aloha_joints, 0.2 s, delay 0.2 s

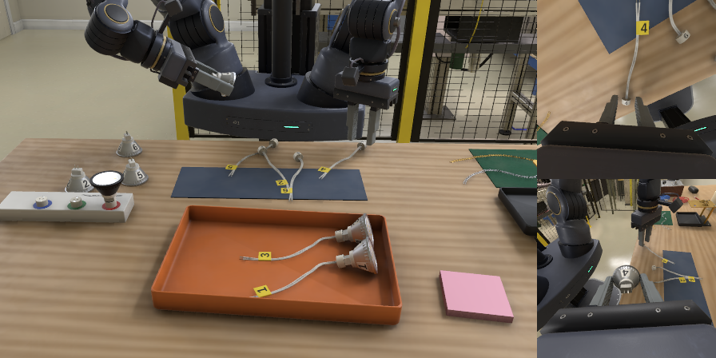R joints 7 35 13 94 30 76 60, 416 -40 132, -36 79 -50, 91 42 0, 48. L joints -2 18 0 118 -27 49 -4, 383 227 33, 0 0 -100, -42 -91 0, 30. Torso joints 408. Camera 1336 219 450, -86 -16 -48, -18 98 0
[-0.035, 0.306, -0.005, 2.056, -0.476, 0.850, -0.072, 0.27, 0.125, 0.605, 0.227, 1.646, 0.529, 1.318, 1.055, 0.44, 0.408]

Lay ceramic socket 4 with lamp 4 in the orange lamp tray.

[-0.028, 0.347, -0.019, 2.075, -0.501, 0.786, -0.053, 0.27, 0.125, 0.604, 0.227, 1.646, 0.529, 1.320, 1.056, 0.35, 0.408]
